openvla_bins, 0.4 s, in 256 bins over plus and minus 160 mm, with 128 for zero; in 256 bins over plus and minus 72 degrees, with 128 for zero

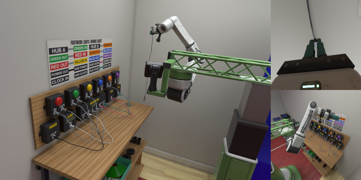R 142 -481 1503, -37 -8 93, -93 4 -37, 14. Base. Camera 753, 9 -94 -33

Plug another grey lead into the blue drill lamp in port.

128 128 128 128 128 128 0 128 128 128
